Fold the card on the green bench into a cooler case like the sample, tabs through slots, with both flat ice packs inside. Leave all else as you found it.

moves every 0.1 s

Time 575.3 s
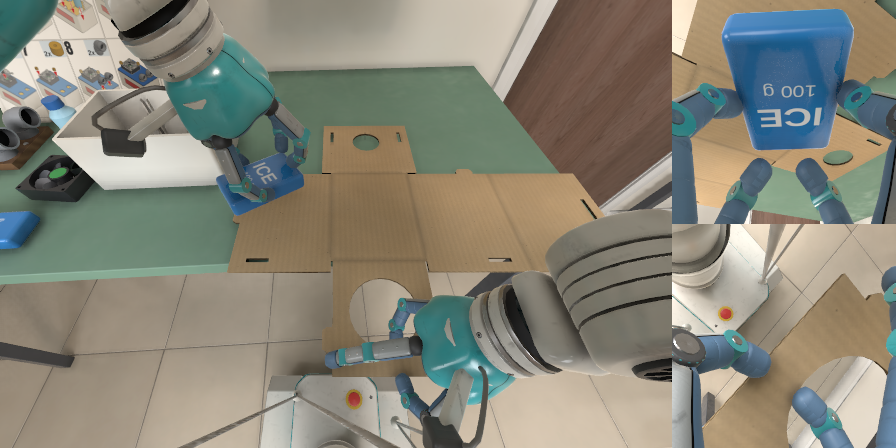C555 R517580259455589497494500600023t500481611i576500622m500517611r424500622e612524252 L485550306529594518406524525055t500548623i540500623m500480619r480500619e412527265 E500554

Ri499500500 L545501495499518500500i483505496
Rm500491495 L545503495500517499500i483505496m500499500r499500500
L545509495500517499500i484505497
Rt500507496 L543516495500516500500i484505497
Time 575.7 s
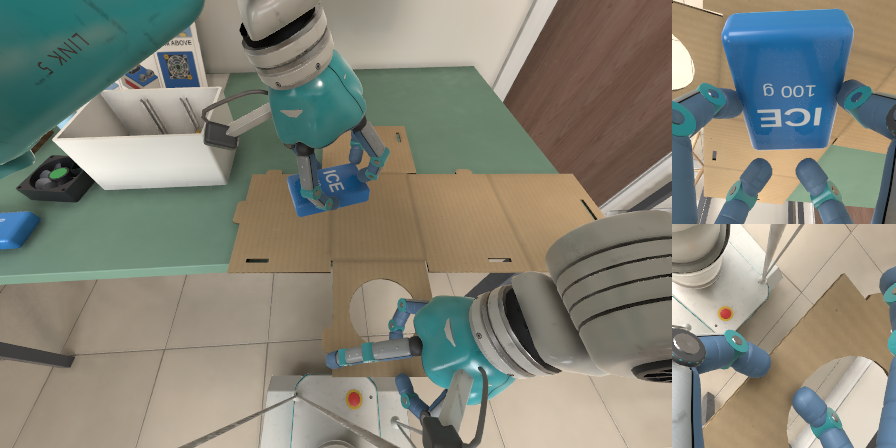C555 R517581259455589497494500600023t500481611i575500622m500517611r425500622e612524252 L507553304533594508418524552055t500548623i540500623m500480619r480500619e426524272 E500554

L535525496500513500500i484505497
Rm500490495 L525530498500510499500i483505496
Rt500507495 L516525498500507499500i483506496m500501500r501500500
L510516498501504500500i483506496
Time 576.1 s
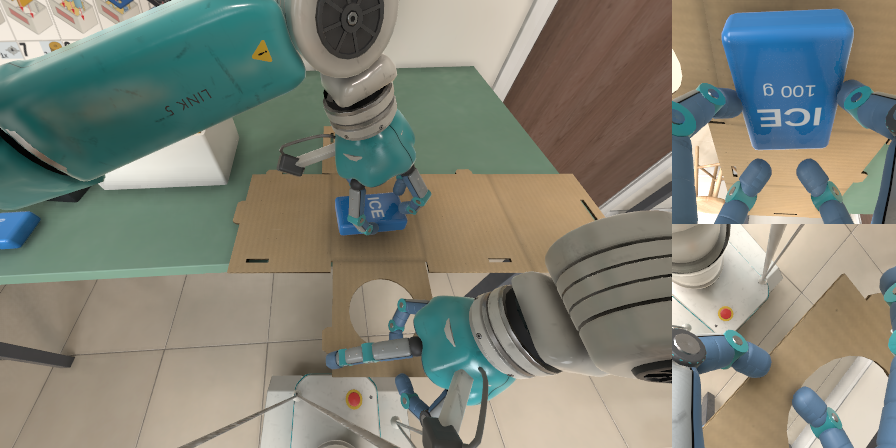C555 R517581259455589497494500600023t500481612i575500622m500517611r425500622e612524252 L520564303534594502428525565055t500548623i540500623m500479619r479500619e435524272 E500554

Rm500490494 L505508499501502500500i483506496
Li483506496
Rt500508495m500489494 Li484506497
Li484506497m500499500r499500500
L500498499t499486499i485506497
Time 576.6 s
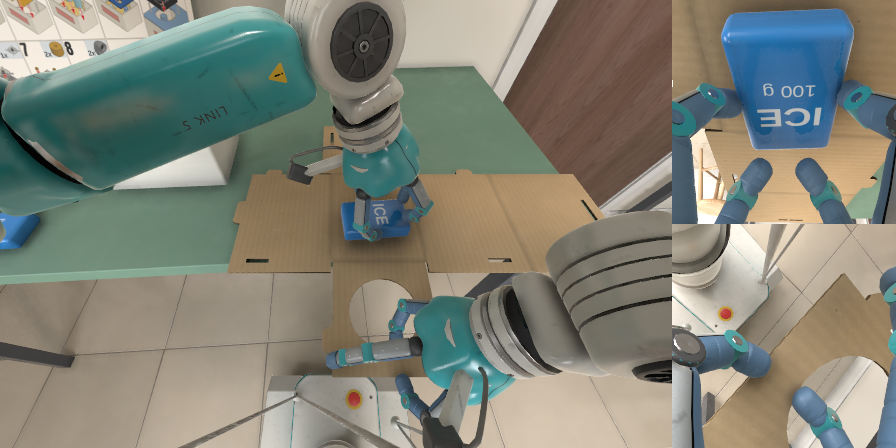C555 R517581259455589497494500600023t500481612i575500622m500517611r425500622e612524252 L521567302535594502429524567054t500548623i540500623m500480619r480500619e436524272 E500554

Lt499486499i485506497
R500500499 Lt499486499i485506497
Li484506497
Li484506496r501500499
Li484506496m500501499
Li484506496
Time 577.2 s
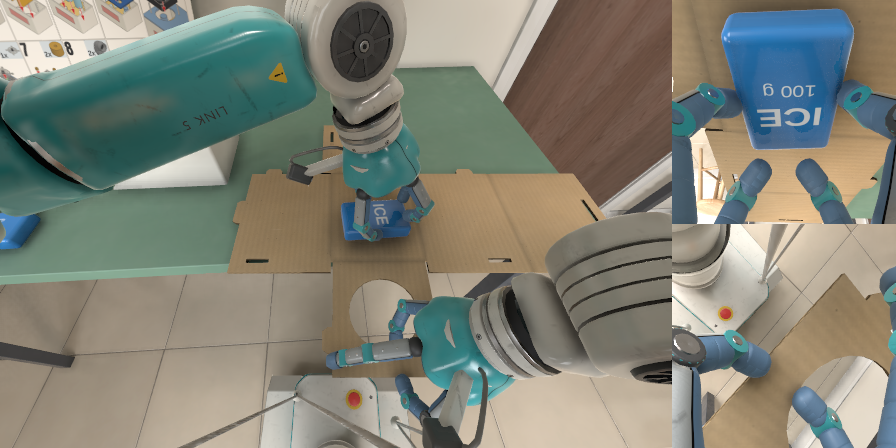C555 R517581259455589497494500600023t500481612i575500622m500517611r425500622e612524251 L521567302535594502429524567055t500548623i540500623m500480619r480500619e436524271 E500554

Li484506496
R502500500 Lt499485498i484506496
R506499500 Li484507497m500500501r499500501
R509499500 Li484507497
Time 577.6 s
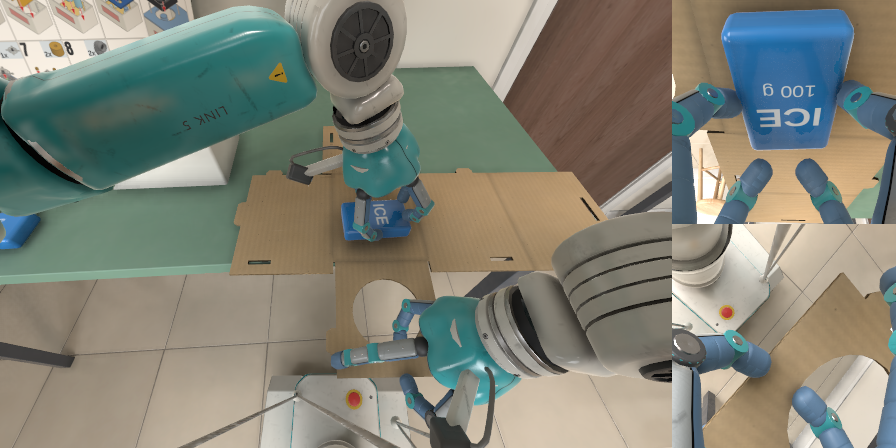C555 R519581259455589497493500600023t500481612i575500622m500517611r425500622e613523251 L521567302535594502429524567054t500548623i541500623m500480619r480500619e436524272 E500554

R508499501 Li484507497
R506499501 Li484507497
R503499500 Lt499486499i484507497
Lt499486499i484507497
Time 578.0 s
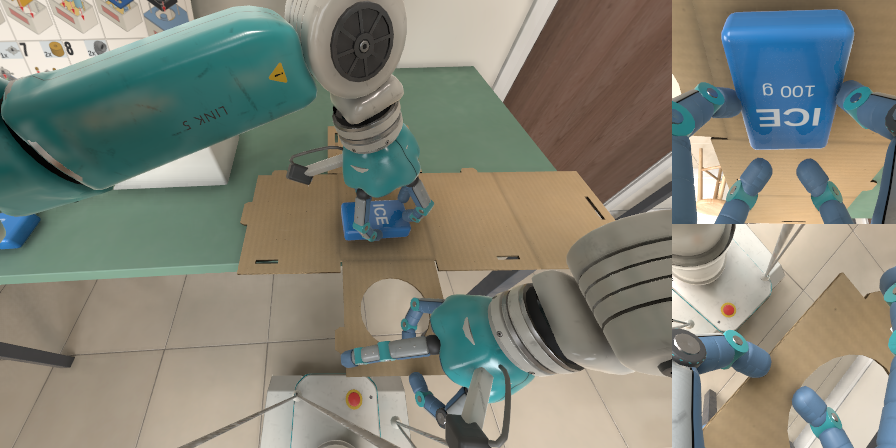C555 R521581259455589497493500600022t500481612i575500622m500517612r425500622e616522251 L521567302535594502429524567054t500548623i541500623m500480620r479500619e436524271 E500554

Lt499487499i485506497m500499500
Li485506497
L503499499500501500500i484506497
L510500499500502500500t499486499i484507497r501500500
L514502500500503500500t499486498i484507496m500501499
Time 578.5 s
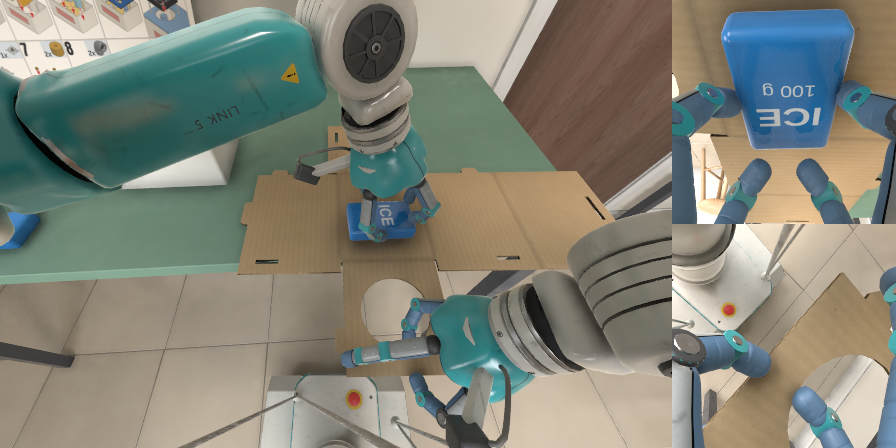C555 R521581259455589497493500600022t500481612i575500622m500517612r425500622e616522251 L524567302535594501431525568055t500548623i541500623m500479620r480500619e438524272 E500554

L513506500t499486498i484507496
L508509500500501501500i484507497
L503510499t499486498i484507496
L500507499t500493500i492503499
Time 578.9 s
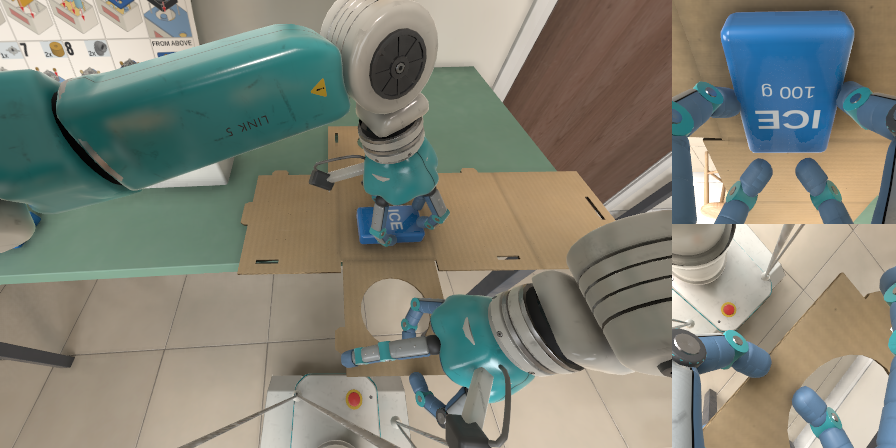C555 R521581259455589497493500600023t500481612i575500622m500517612r425500622e616522251 L527571302534594501432524569053t500547623i541500623m500480619r480500619e442523272 E500554

Lt500501500i499500500
L500503500t500502500i501500500m500498500r498500500
Lt500503500i502500500m500497500r497500500
L499500499500500499500t500503500i503500500m500495500r495500500
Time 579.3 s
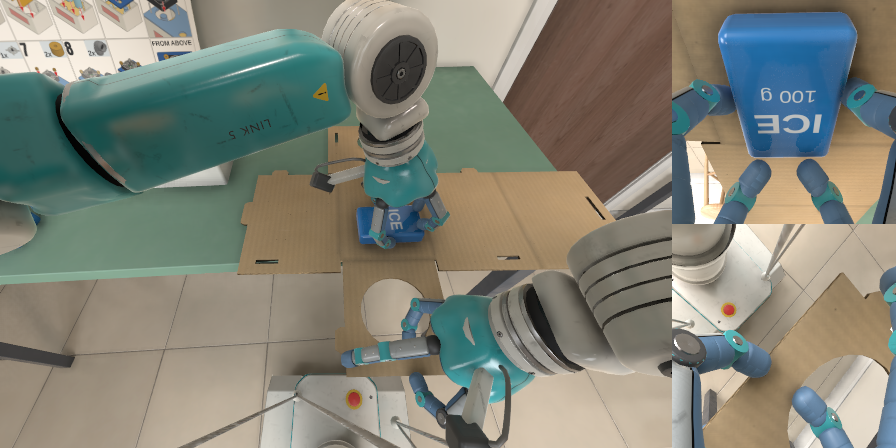C555 R521581259455589497493500600022t500481612i575500622m500517612r425500622e616522251 L527572302534594501432524569058t500550623i544500623m500479619r479500619e443523272 E500554

L499499499t500507500i507500500m500486502r486500502
Lt500515500i515500501m500471505r470500504
L500497500t500511500i511500500m500472504r471500503
L497493500t500503500i506500500m500478502
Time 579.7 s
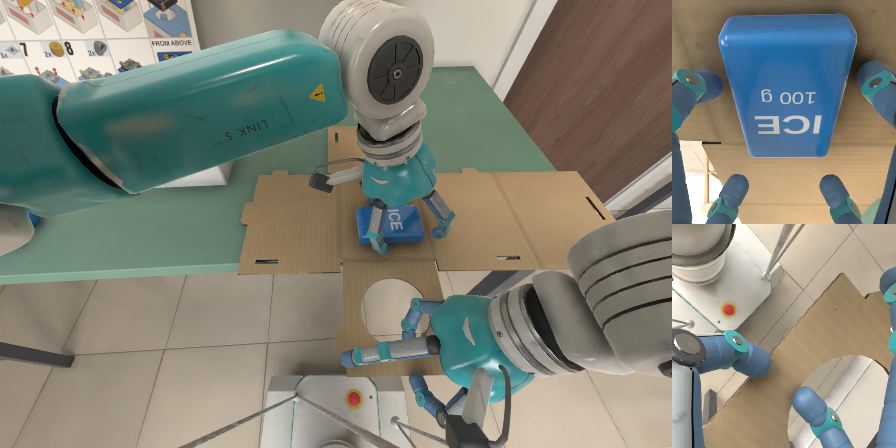C555 R521581259455589497493500600022t500481612i575500622m500517612r425500622e616522251 L527571302534594501432524569096t500563623i556500623m500453623r453500623e442523272 E500554

L493486499t500495500r489500500
L485479499t500499500i504500500m500490500r490500500
L474475499t500502500i506500500m500491500r491500500
L463478499t500503500
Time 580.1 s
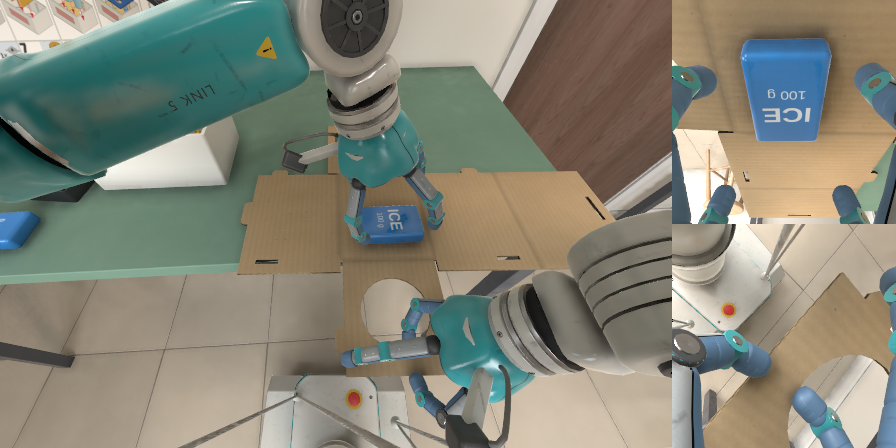C555 R521581259455589497493500600022t500481612i575500622m500517612r425500622e616522251 L518562302534594501432524569106t500561623i559500623m500441623r441500623e435523273 E500554

L454487499m500496500
L449494498
L448497498500499500500r499500500
L449497498
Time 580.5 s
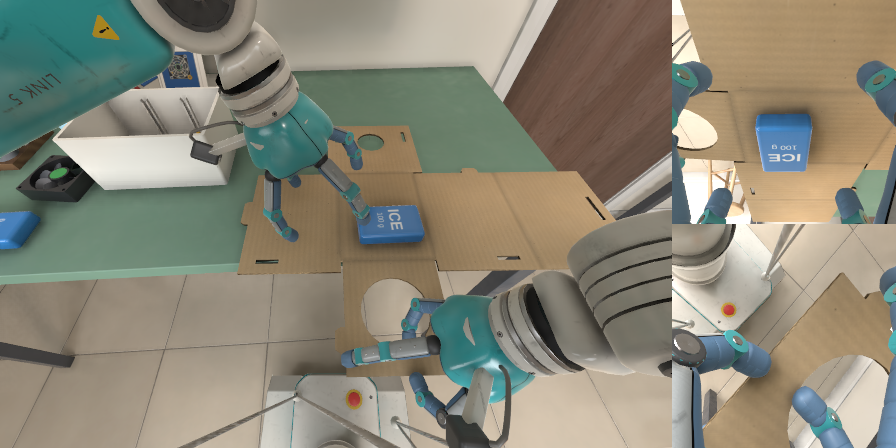C555 R521581259455589497493500600022t500481612i575500622m500517612r425500622e616522251 L495560302534594501431524568110t500562623i561500623m500439623r439500623e416524270 E500554

L449496499
L449496499
L449497499500499500500
L448497499
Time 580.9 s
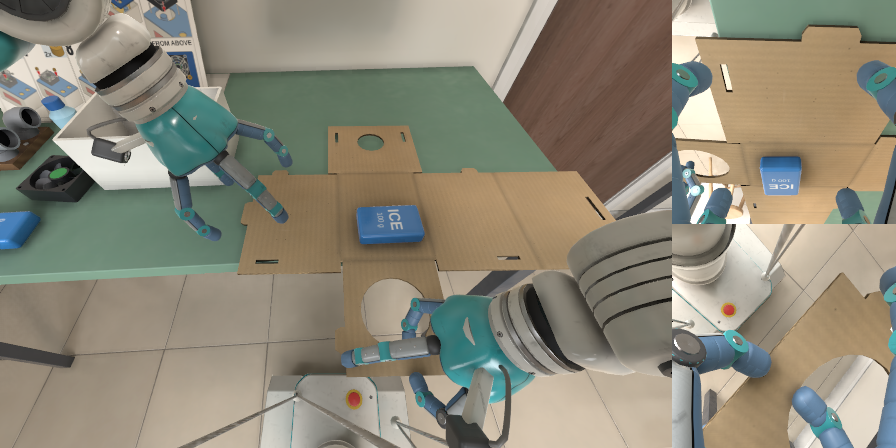C555 R521581259455589497493500600022t500481612i575500622m500517612r425500622e616522251 L473559302535594502430524568110t500562623i561500623m500439623r438500623e396522262 E500554

L448497498
L449498499
L449498499500499500500
L449499499
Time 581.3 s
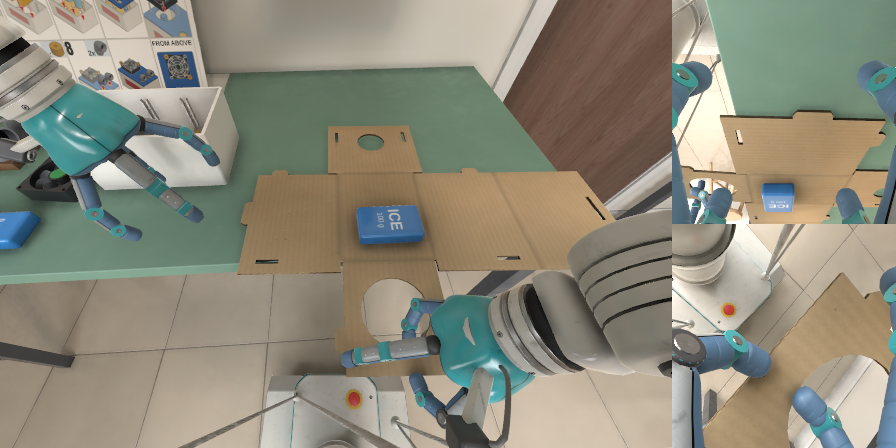C555 R521581259455589497493500600022t500481612i575500622m500517612r425500622e616522251 L450559302535594502430524567110t500562623i561500623m500439623r438500623e380516252 E500554

L449500499
L448501499500499500500
L448502499
L449502499
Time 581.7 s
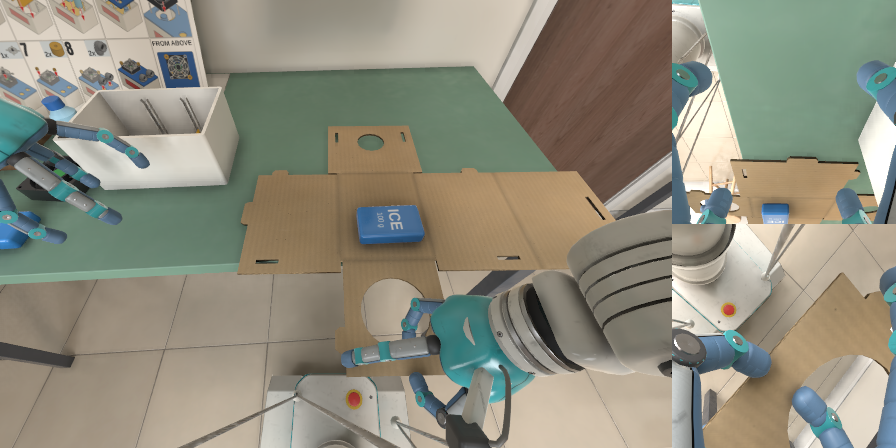C555 R521581259455589497493500600022t500481612i575500622m500517612r425500622e616522251 L427560301535594502429525566110t500562623i561500623m500439623r438500623e368508242 E500554

L449502499500499501500
L448502499e486486480
L449502499
L448502499
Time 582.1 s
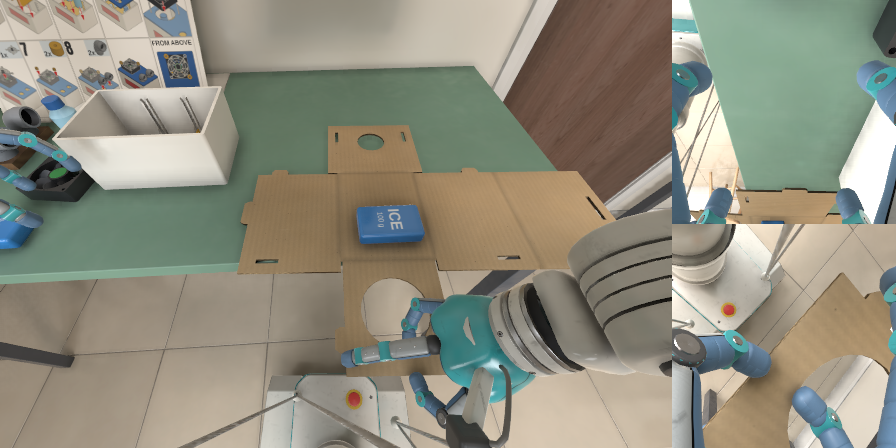C555 R521581259455589497493500600022t500481612i575500622m500517612r425500622e616522251 L404562301534594502429525566110t500562623i561500623m500439623r438500623e361501233 E500554

L449502499500499500500
L451502499
L456502499
L464501499501499501500
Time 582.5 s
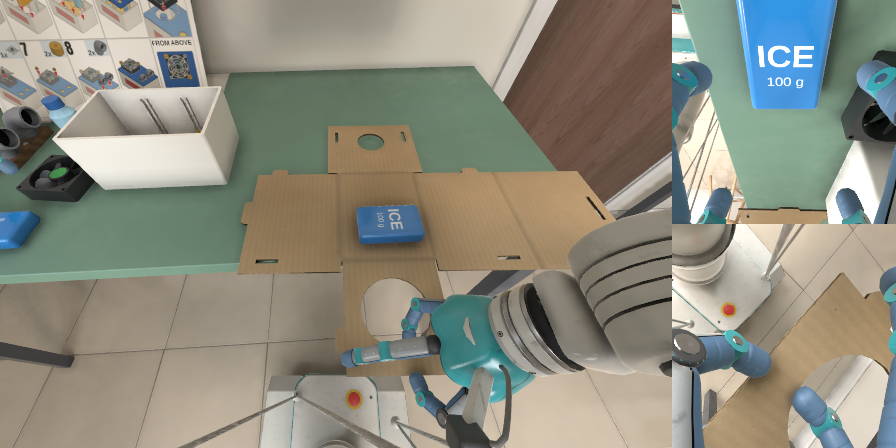C555 R521581259455589497493500600022t500481612i575500622m500517612r425500622e616522251 L383563301534594502428525565110t500562623i561500623m500439623r438500623e358496230 E500554

L475501499
L485500499
L494499500
hold
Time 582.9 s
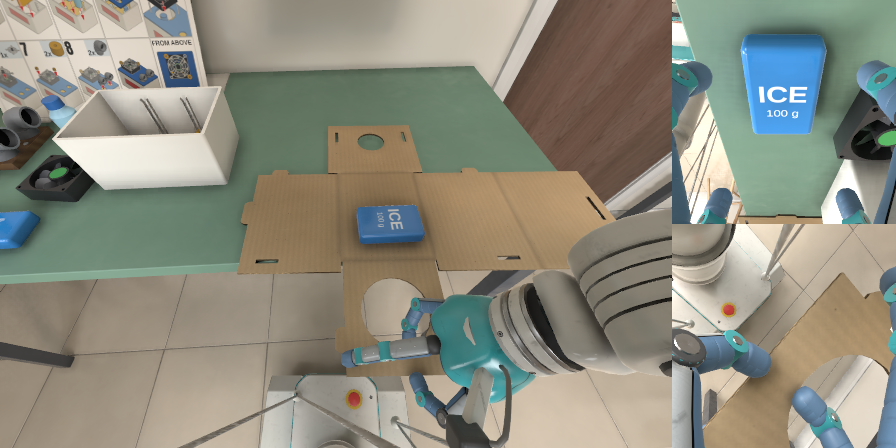C555 R521581259455589497493500600022t500481612i575500622m500517612r425500622e616522251 L377564301534594503427524564110t500562623i561500623m500439623r438500623e358494229 E500554

hold
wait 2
L505504500t500496500i496500500m500503500r504500500
L510510500500501500500t500495501i494500501m500505501r505500501
L513514500t500496500i497500500m500502500r503500500
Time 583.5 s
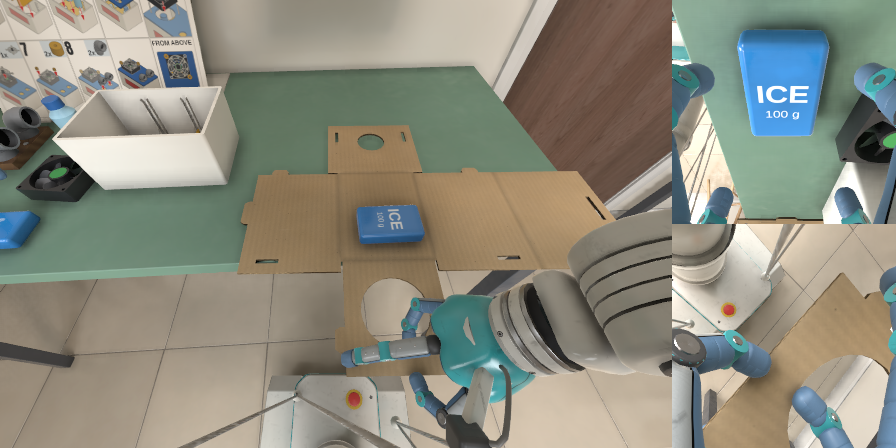C555 R521581259455589497493500600022t500481612i575500622m500517612r425500622e616522251 L379565301534594503428524565107t500560623i560500623m500440623r440500623e358496229 E500554

L514515500t500497501i496500501m500504501r504500501
Rt500508493m500490494 L513513500t500494501i490500501m500509501r510500501
L511510500500501500500t500496500i494500500m500505500r506500500
L506505500t500491499i490500499m500509499r509500499
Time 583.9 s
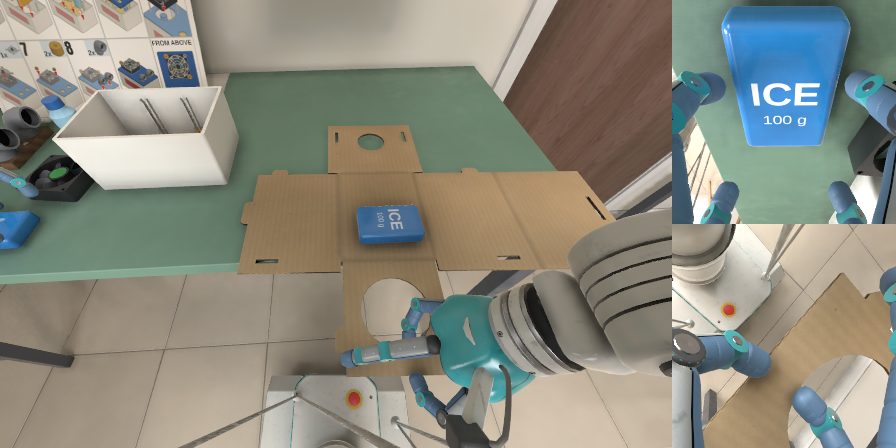C555 R521581259455589497493500600023t500481611i575500622m500517611r425500622e616522251 L385572301534594503429524566093t500554624i551500624m500447624r448500624e360500231 E500554

Lt500492499i491500499m500508499r509500499
Lt500493499i490500499m500509499r510500499
Lt500494500i495500500m500511500r510500500
Lt500502500i495500500m500503500r503500500
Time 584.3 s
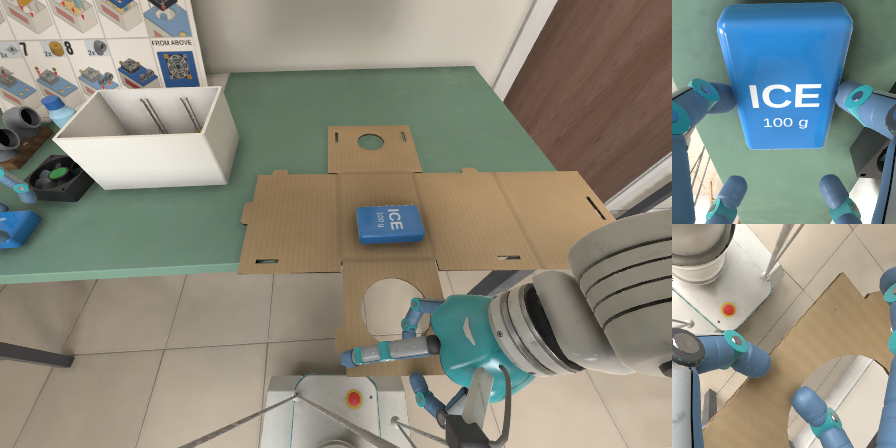C555 R521581259455589497493500600023t500481611i575500622m500517611r425500622e616522251 L386573301534594502429524566077t500547623i545500623m500456623r458500623e361501231 E500554

Lt500497500i489500499m500508499r508500499
Lt500492499i482500497m500512497r513500497
Li484500497
Lt500483498i480500496m500515497r515500497
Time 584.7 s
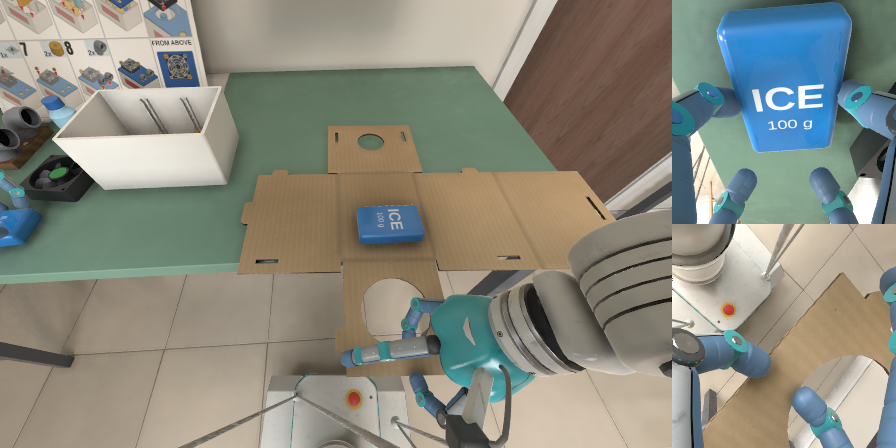C555 R521581259455589497494500600023t500481611i575500622m500517611r425500622e616522251 L386573301534594502429524566067t500548623i541500623m500467621r469500621e361501231 E500554

Li481501496m500510498r509500498
Lt500485498i482501496
L501497499i481501496m500502499
L505489499i481502496
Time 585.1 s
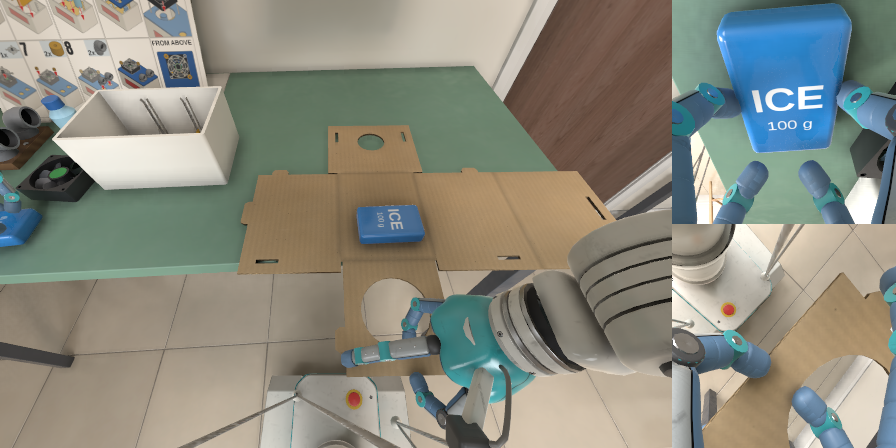C555 R521581259455589497494500600023t500480611i575500622m500517611r425500622e616522251 L386572301534594502429524566057t500548623i541500623m500477620r478500619e361500231 E500554

L510480499i481502496
L519473498i481502496
L530471498i481502496
L542479500i481503496e503504506
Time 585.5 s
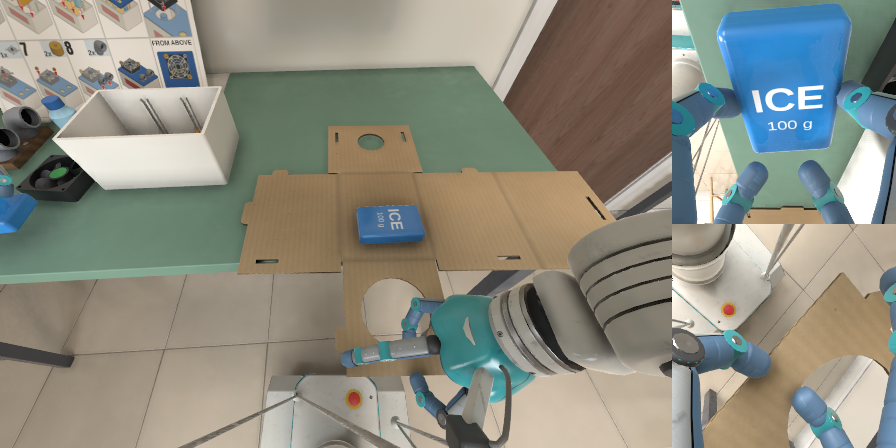C555 R521581259455589497494500600023t500480611i575500622m500517611r425500622e616522251 L394562301534594503429524566058t500548623i540500623m500476619r478500619e359496230 E500554

L550490502499501499500i481503496
L553496503i481503496
L554497503500501500500i481504496
L554497502i481504496
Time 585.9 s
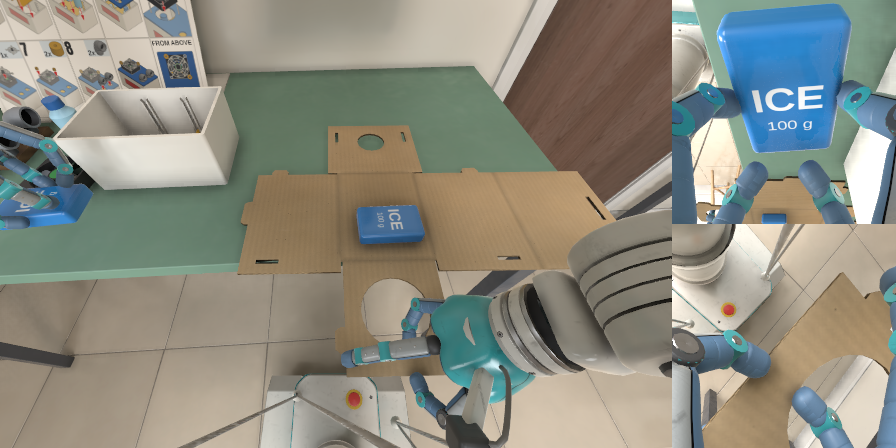C555 R521581259455589497493500600023t500480611i575500622m500516611r425500622e616522251 L417560302534594502429524566058t500548623i540500623m500476619r478500619e364503237 E500554

L553497502i481504496
L553497503i481505496
L554497504500501499500i481505496
L554497505i482505496
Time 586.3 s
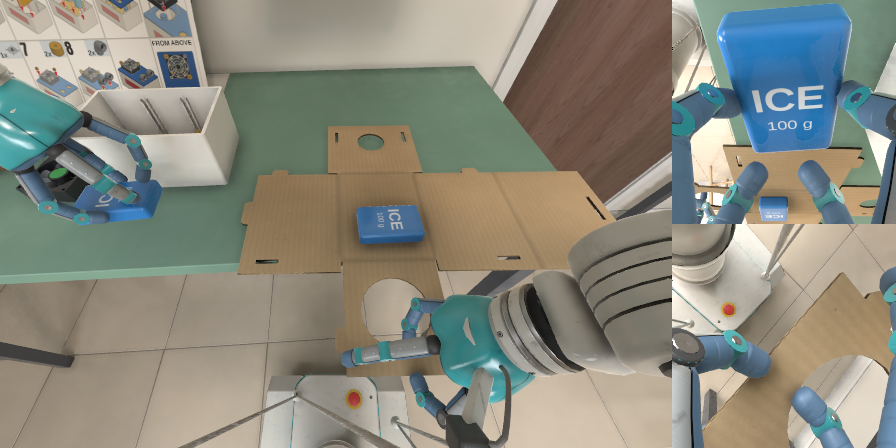C555 R521581259455589497494500600023t500480611i575500622m500517611r425500622e616522251 L441559303535594502430524567058t500548623i540500623m500476619r478500619e374512248 E500554

L552498506i482505496
L552499508500501500500i482505496
L552499509i482506496
L552499511i482506496
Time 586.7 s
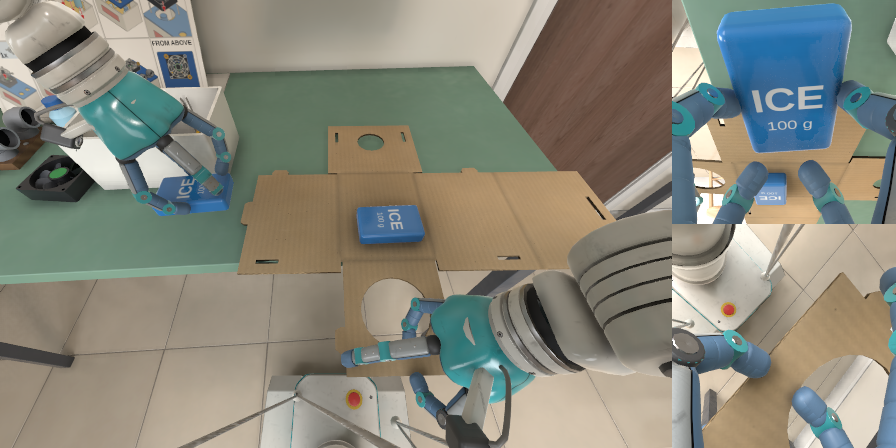C555 R521581259455589497494500600023t500480611i575500622m500516611r425500622e616522251 L464558307535594501431525568058t500548623i541500623m500476619r478500619e389518261 E500554

L552500512i482506496
L551501513i483506496
L551501514t499485498i483506496
L551501514500501500500t499485498i483506496
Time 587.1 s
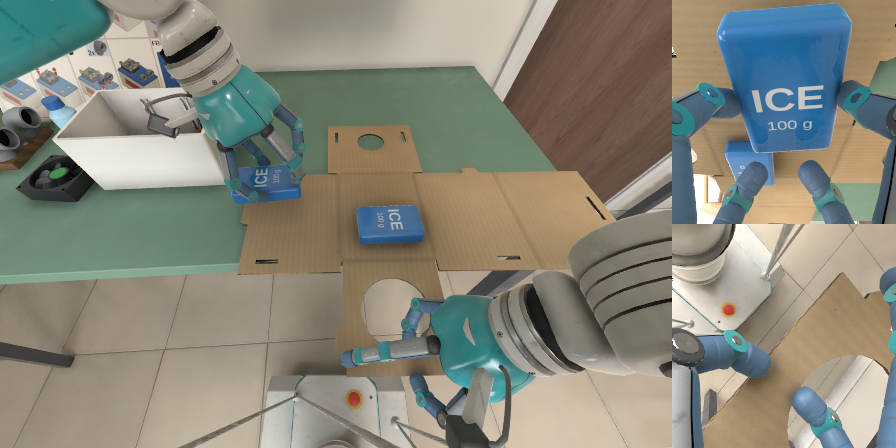C555 R521581259455589497494500600023t500480611i575500622m500516611r425500622e616522251 L487559313534594501431525568058t500547623i541500623m500476619r478500619e409520272 E500554

L552501514t499485498i483506496
L552501514i483507497m500500501
L551501514i483507497
L546502514i484507497
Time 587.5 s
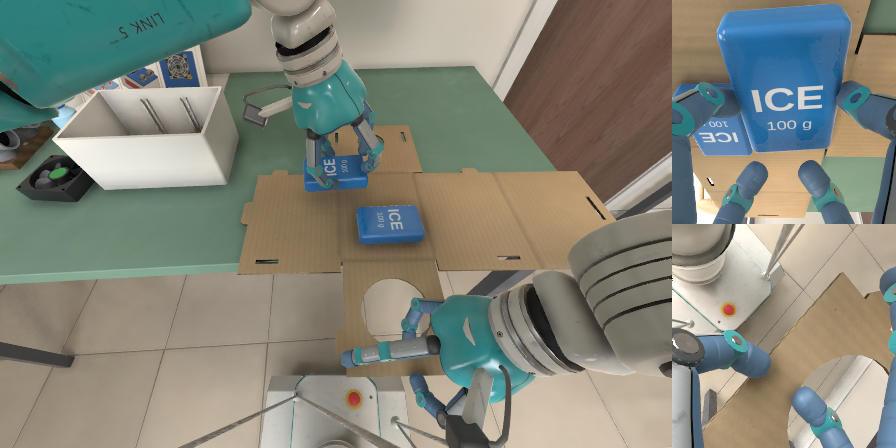C555 R521581259455589497494500600023t500480611i575500622m500516611r425500622e616522251 L508560318534594500432524569058t500547623i541500623m500476620r478500619e430516280 E500554

L540504513i483507497
L530505510i483507497
L519504507i483507497
L509501504t499486498i483507496
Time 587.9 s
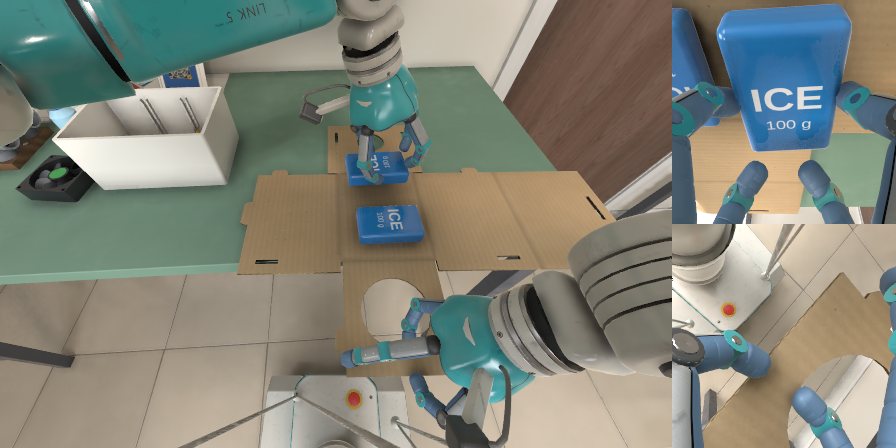C555 R521581259455589497493500600023t500480611i575500622m500517611r425500622e615522251 L524563324534594501432524569057t500547623i541500623m500476620r478500619e446511282 E500554

L502499501i483507496
Li483507496
Lt499486499i483507497
Rt500507496m500492496 L500499499500501500500t499486499i483507497
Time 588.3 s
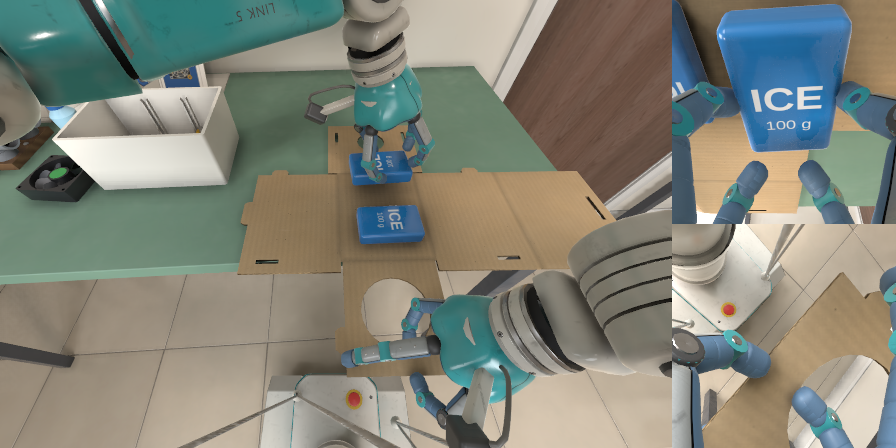C555 R521581259455589497493500600023t500480611i575500622m500516611r425500622e616522251 L525563324534594501432524569057t500547623i541500623m500476620r478500619e446510282 E500554

Rt500502499m500497499 L500504499t499486499i483507497
Rt500499500m500501500 L500509500t499486498i483507496
Rt500498500m500502500 L500511500t499486498i483507496
Rt500496500m500504500 L500511499t499486498i483507496
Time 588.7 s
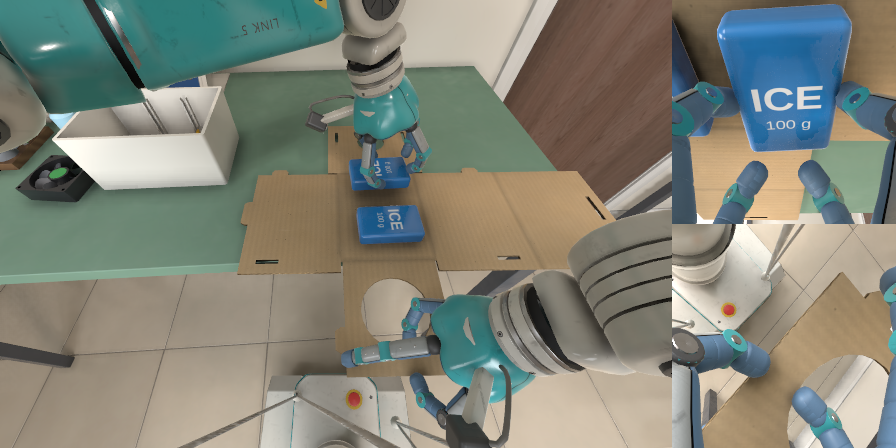C555 R521581259455589497494500600023t500480611i575500622m500517611r425500622e616522251 L525566324534594500432524570057t500547623i541500623m500476620r478500619e448511282 E500554

Rt500495500m500505500 L500511499t499486498i483507496
Rt500496500i510500495m500507500r491500495 L500510499t499486498i483507496
Ri514500492m500506500r486500492 L500509499t499486498i483507496
R500500500i512500493 L499510499t499487499i482507497
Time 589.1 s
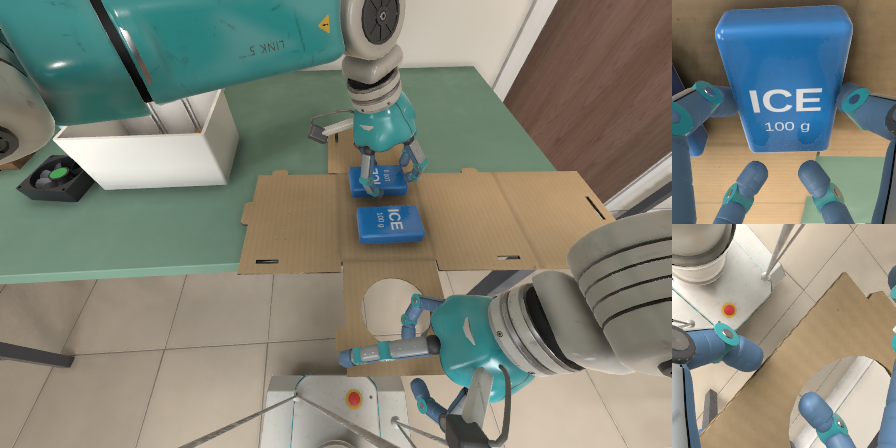C555 R521581259455589497494500600035t500475611i582500619m500523611r419500619e616522251 L525571324534594501432524570056t500546623i542500622m500476620r478500619e449512281 E500554

R502506500500502501500i513500491r487500492 L499509499i482507497
R503511500500504501500i510500493r491500494 Lt499487499i483507498
R504510503500504500500r493500495 Lt499487499i483507498
R505507507i504500497r497500497 Li483507498
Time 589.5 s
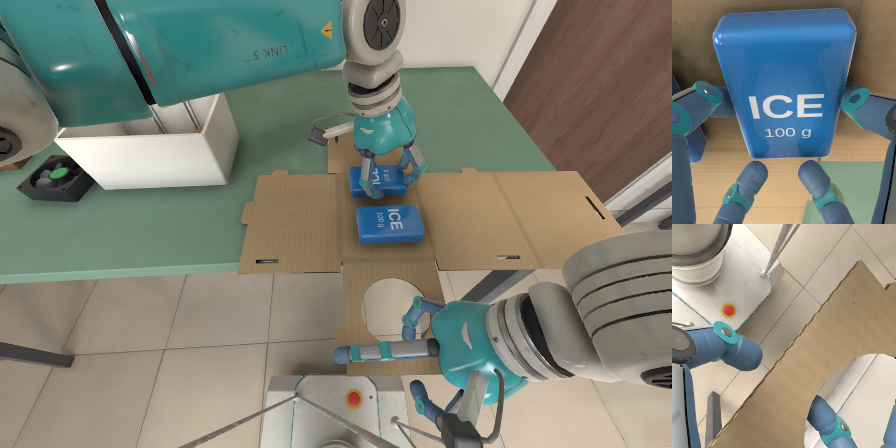C555 R522585260455589499498500600037t500474611i595500610m500525611r405500610e616523248 L525572324534594501432524570057t500546623i542500622m500476620r478500619e449512281 E500554

R504503510 Lt499486499i483507498
R503498511r499500499 Li483507498
R502488508501500500500 Lt499487499i483507498
R501478503502500500500r498500498 Li483507497
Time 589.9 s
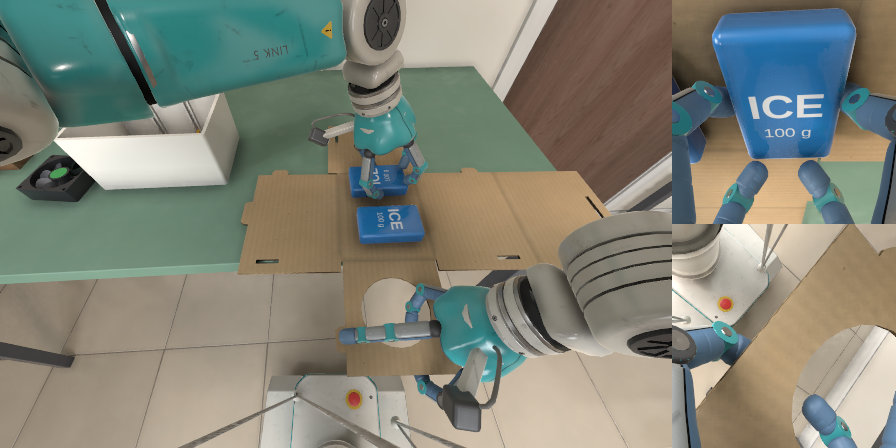C555 R523584264455589500498499600037t500474611i596500609m500525611r406500611e617521250 L525572324534594501432524570057t500546623i542500622m500476620r478500619e449512281 E500554

R500472502503500500500r497500497 Li483507497
R499471504504500500500r497500497 Li483507497
R499469508504500500500r498500498 Lt499487499i483507498
R499467511503499500500e503487515 Lt499487499i483507498
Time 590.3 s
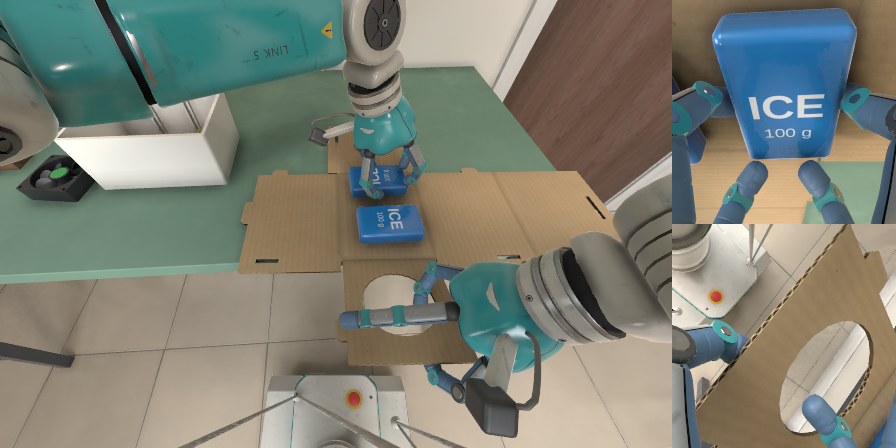C555 R523572266455589505498494600038t500474612i596500609m500525611r407500611e619518252 L525572324534594501432524570057t500546623i542500622m500476620r478500619e449512281 E500554

R499467516502500500500t500502499e502485519 Lt499486499i483507498
R499469520t500506499m500496500r497500497e501485520 Lt499486499i483507498
R499473522t500502499m500488500e500485520 Li483507498
R499475523499500500500m500490500 Li483507497
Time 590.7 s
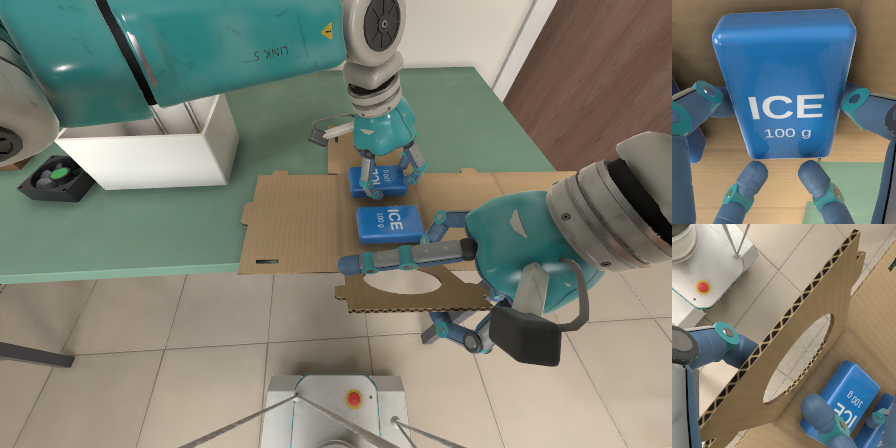C555 R523559274455589507498492600033t500476612i596500609m500522612r407500612e619512261 L525572324534594501432524570057t500546623i542500622m500476620r478500619e450512281 E500554

R499480523498500501500t500502498m500499498r497500497 Li483507497
R499484524497500501500t500505497i497500502m500499496r499500499 Li483507497
R500488523496500500500t500508495i494500505m500497494r502500502 Li483507497
R500491522496500500500t500507496r504500503 Li483507498
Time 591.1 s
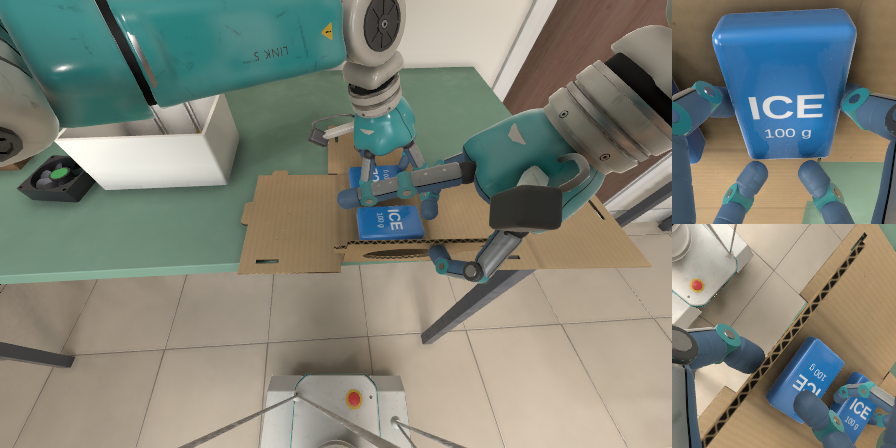C555 R523552284455589503498496600026t500477610i594500611m500517608r409500613e618506268 L525573324534594501432524570057t500546623i542500622m500476620r478500619e450512281 E500554

R500494519497500500500t500508497i495500504m500494497r504500503 Lt499487498i483507497
R500496516498500500500i495500504m500496499r504500503 Li483507497
R500498509498500500500t500505498i495500504m500496500r504500503 Li483507497
Rt500505499i494500504m500497501 Lt499487499i483507498
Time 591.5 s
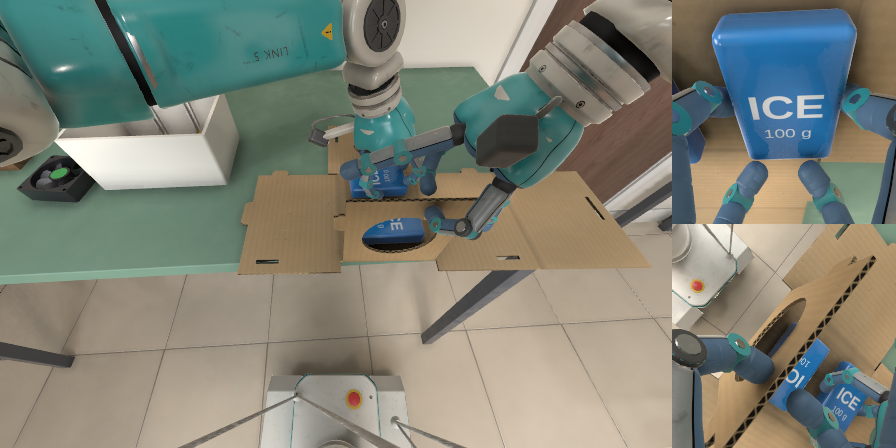C555 R523551290455589499498500600015t500483608i588500615m500512606r413500616e617503271 L525573324534594501432524570057t500546622i542500622m500476620r478500619e450512281 E500554

Rt500505499m500497500 Lt499487499i483507498
Rt500504500m500499501 Lt499487499i483507498
Rt500503499i497500502m500498500 Li483507498
Rt500503499i496500502m500498500 Li483507498
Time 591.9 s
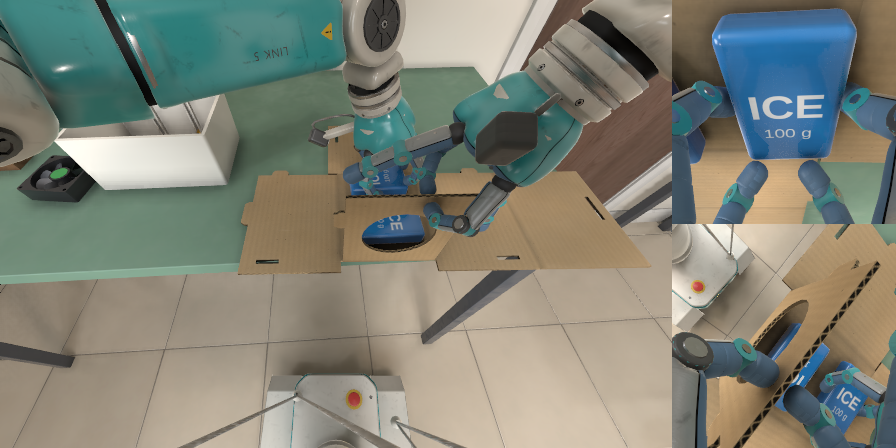C555 R523551290455589499498500600009t500487609i583500619m500509606r415500618e617503271 L525573324534594501432524570057t500546623i542500622m500476620r478500619e450512281 E500554

Rt500505498m500495499 Li483507498
Ri498500501 Li483507498
Rt500505498i498500501m500496499 Li483507498
Rt500504498i498500501m500497499 Li483507498
Rt500504499m500497500 Li483507498
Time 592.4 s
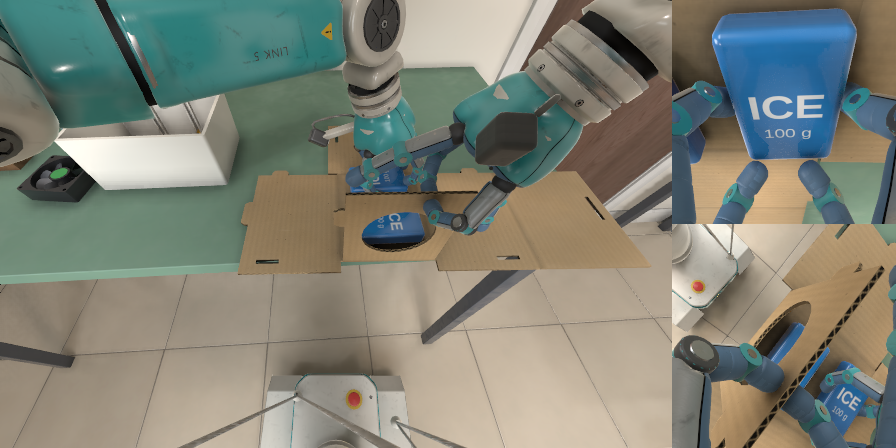C555 R523551290455589499498500600001t500491609i578500621m500505606r415500618e617503271 L525573324534594501432524570057t500546623i542500622m500476620r478500619e450512281 E500554

Rt500504499m500497499 Li483507498
R500500500i498500501m500496499 Li483507498
R500502500t500505498m500496498 Li483507498
R500503500m500495498 Li483507498
R500503500 Li483507498
Rm500495497 Li483507498
R500503500 Li483507498
Li483507498
Li483507498
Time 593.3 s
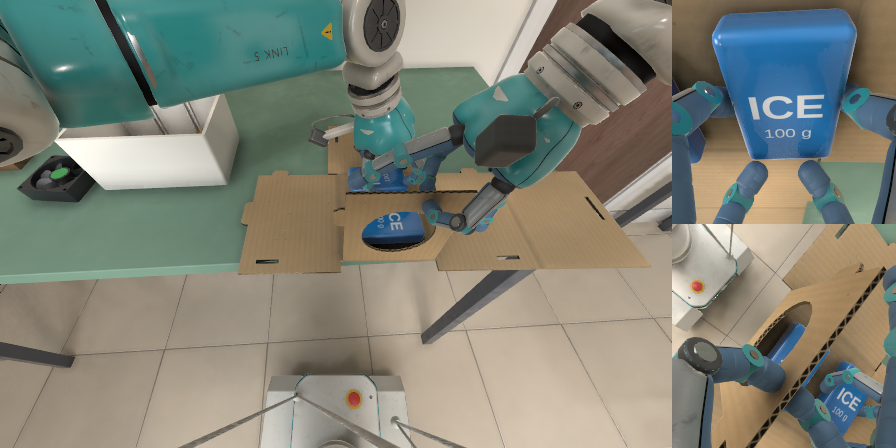C555 R523551290454589499498500600000t500491609i577500622m500505607r415500618e617504271 L525573324534594501432524570057t500546623i542500622m500476620r478500619e450512281 E500554

Lt499490499i487505498
L499502499t500497500i495502500
L499499499t500501500i501500500m500499500r499500500
L499499500t500502500i502500500m500498500r498500500
Lt500503500i503500500m500496500r496500500
